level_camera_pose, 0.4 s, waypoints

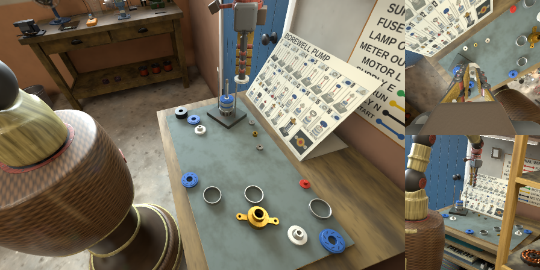R 98 294 543, 1 100 0, -24 0 -97, 16. Base. Camera 555, -5 72 69, 100 8 0
R525573386501600500476500403016 B500500500

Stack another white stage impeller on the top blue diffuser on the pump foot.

R516574405500600500472501404012
